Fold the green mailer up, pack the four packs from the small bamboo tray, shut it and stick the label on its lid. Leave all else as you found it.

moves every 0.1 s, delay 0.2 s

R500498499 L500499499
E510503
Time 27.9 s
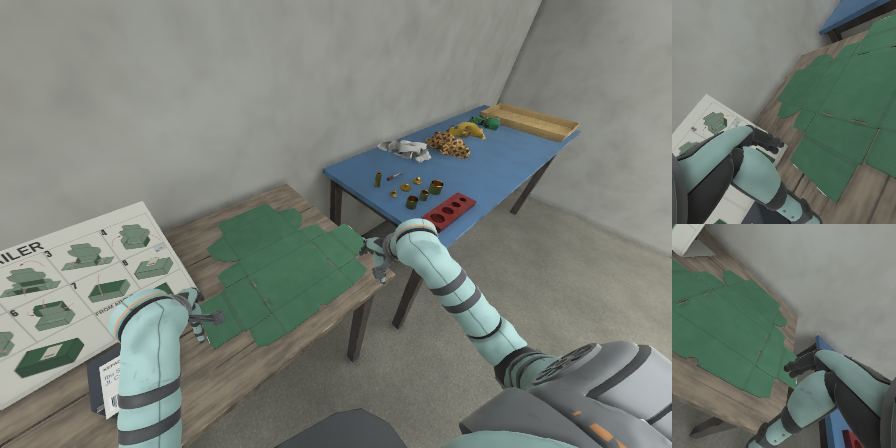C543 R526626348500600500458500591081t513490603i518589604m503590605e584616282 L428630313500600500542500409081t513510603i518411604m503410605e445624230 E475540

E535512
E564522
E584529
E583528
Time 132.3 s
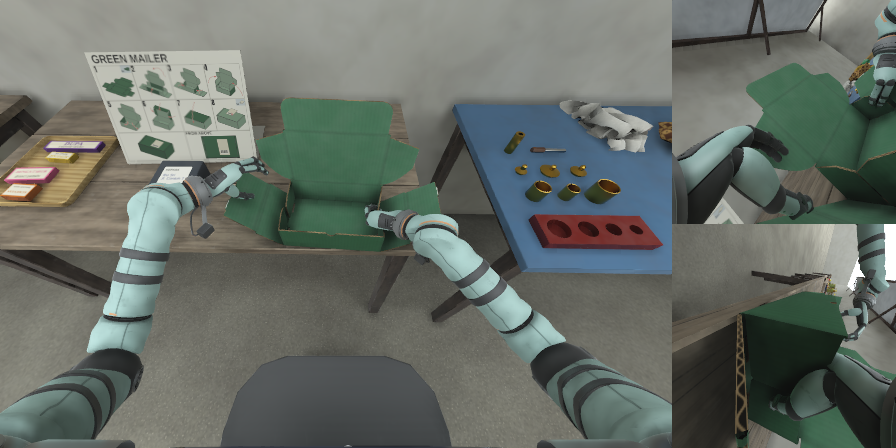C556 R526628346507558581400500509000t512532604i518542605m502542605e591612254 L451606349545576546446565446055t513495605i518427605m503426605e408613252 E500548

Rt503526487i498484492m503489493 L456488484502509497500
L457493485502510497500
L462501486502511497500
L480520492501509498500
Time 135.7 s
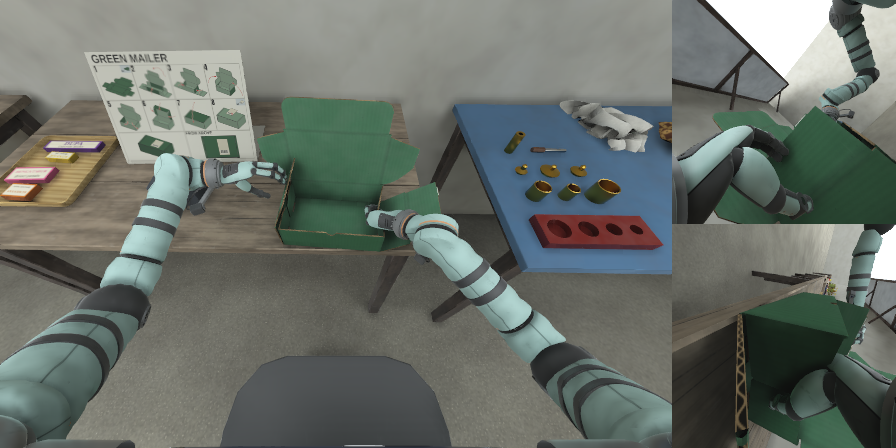C556 R526628346507558581400500509000t512532604i517542605m503541605e591612254 L464608349571570507430571493055t513495605i518428605m503426606e411601275 E500548

L511513504500505509500i499499500
Rt503526487m499492496 L508512504500502511500
Rm497494497 L505511503500500512500m500502500
L503508502500499513500i500501500
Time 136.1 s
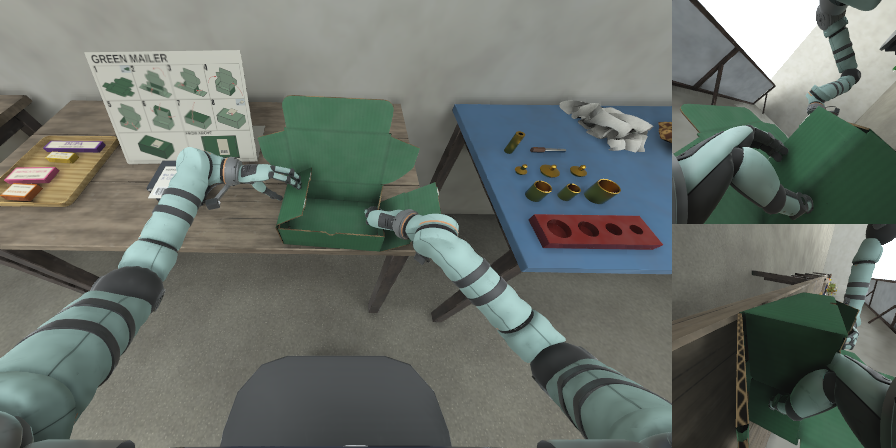C556 R526628346507558581400500509000t513532604i518542605m507542605e591612254 L470614351564577500423564500057t513495605i517426606m504425606e415597282 E500548

Rt504526487m500491494 L503504501500499515500t500494500i500503500m500503499
Rm501489493 L503503500500500515500t500487499i500508500m500505499
Rm500490494 L503504499500500514500t501480498i500512499m500508499
Rm498493496 L503504499500500513500t500504500i501499500m499502500
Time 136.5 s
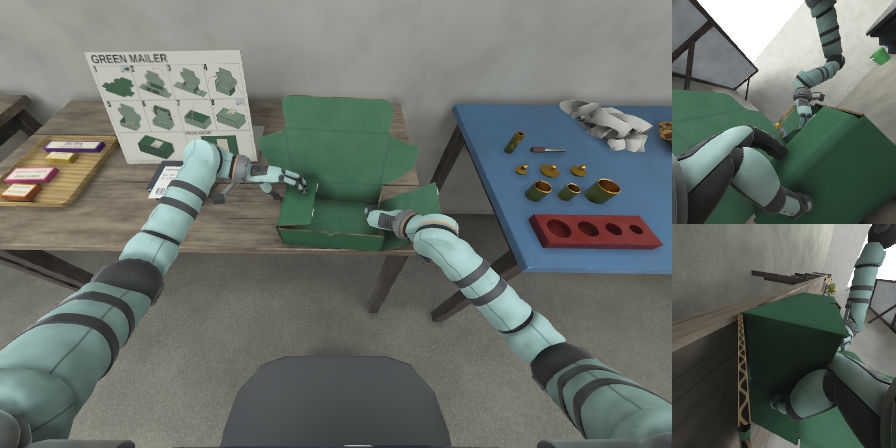C556 R526628346507558581400500509000t512533604i518543605m504542606e591612254 L471618352548588500412548500056t513494605i517427605m504425605e415595284 E500548

R500502500m501490494 L503504499500500511500t500508500
Rm502489493 L504505499500500510500t500511500i501494500m499498501
L504505499500500510500t500505500i500496500m500498501
Rm503488493 L502502500500500506500t500501500i500499500
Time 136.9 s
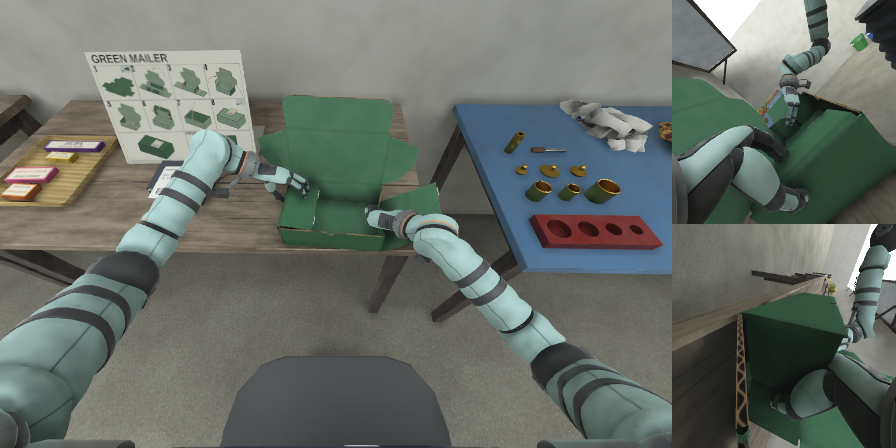C556 R526628346507558581400500509000t513533604i517543605m503542605e591612254 L472620352530595500405530500050t513491605i518429605m503428605e415593286 E500548

Lt500499500
L500500499i500501500
Lt500499500
Rm501489493 Lm500501500
L500500499500500501500t500497500i500503500m501500500
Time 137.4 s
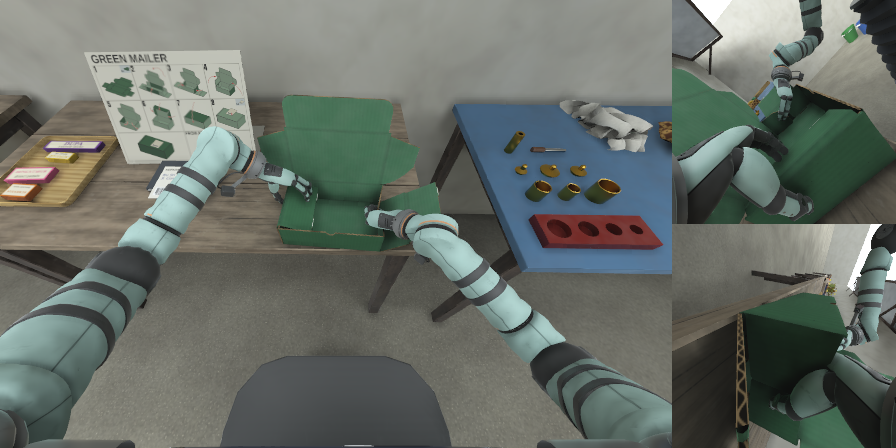C556 R526628346507558581400500509000t513533604i517542605m503542605e591612254 L472622352521598500402521500057t513495604i518426605m503426605e415591287 E500548

L498504500500502505500t500491500i500509500m501500500
Rm500491495 L497508500500504508500t500488500i500512500m501500500
L496510500500503508500t500488500i500499500m499500500
Rm498492496 L496509499500501507500t500498500i500502500m499502500
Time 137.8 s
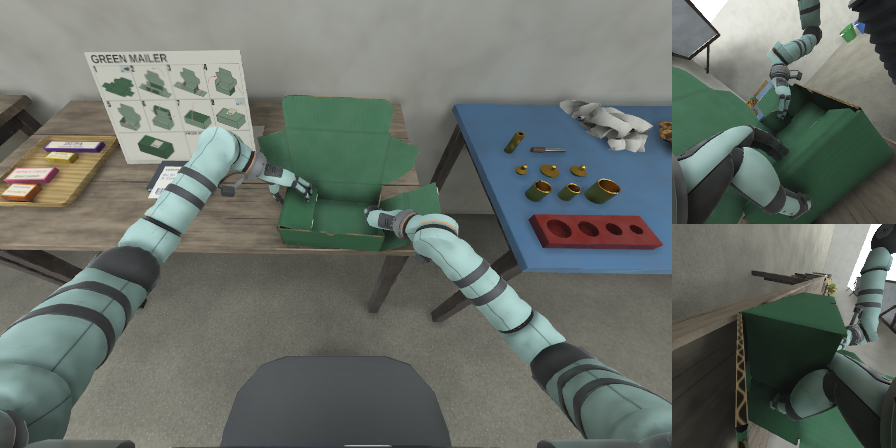C556 R526628346507558581400500509000t513533604i517542605m505542605e591612254 L472623352518598500402518501053t513492605i518428605m504425605e415591287 E500548

Rm497494497 L497510499500500506500t500499500i500502500m499503500
Rm498492496 L497510500500500505500t500498499i500507499m500506499
Rm501489493 L499510500500500505500
L501510499501500505500t500496500i500506500m500504500
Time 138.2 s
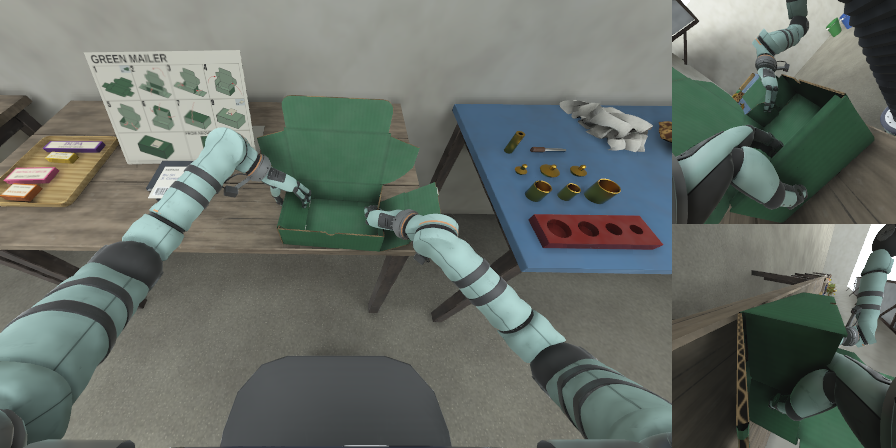C556 R526628346507558581400500509000t513533604i518542605m503542606e591612254 L470627352508600500400508504044t513484605i518430605m503427605e416590289 E500548

L501508499501500504500t500497499i500505500m500503500
L500506499t500497500i500505500
L500503499500500501500t500496500i500506500m500503500
Lt500495500i500506500m500503500
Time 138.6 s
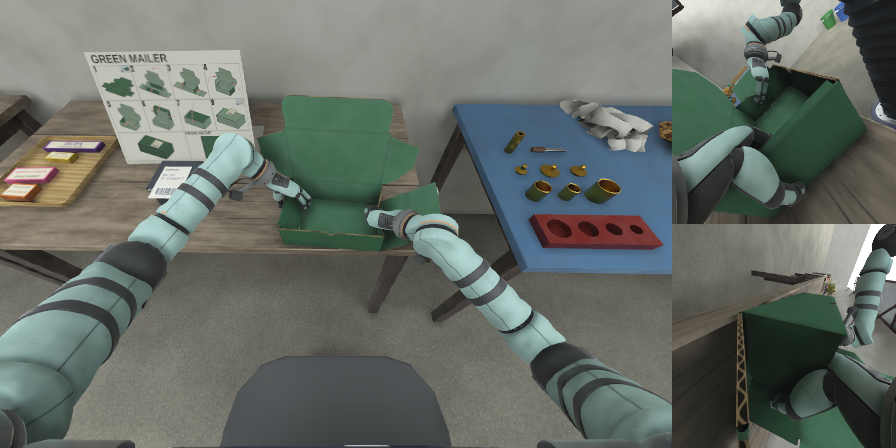C556 R526628346507558581400500509000t513533604i518542605m504542605e591612254 L470632352501600500400501504034t513480604i518435605m503432605e418590289 E500548

Lt500494499i500506499m500504500
Lt501492498i500507499m500505500
Lt501490498i499507499
Lt501489497i499507499m500504499
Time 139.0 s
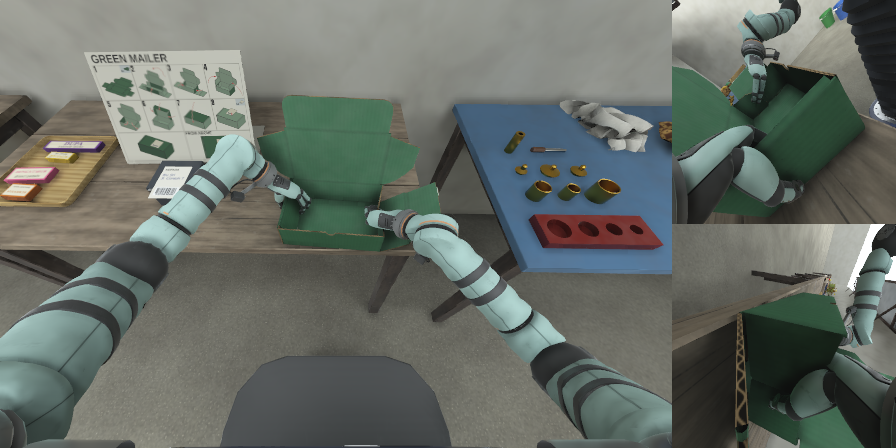C556 R526628346507558581400500509000t513533604i518542605m504542605e591612254 L470633352500600500400500504028t513478604i518440605m503436605e418591289 E500548

Lt501488497i500507499m500503499
L500498500500500496500t501487496i500507498m500504499
L498497500500500490500t501486496i500507498
L497496499500500487500t501485496m500503500
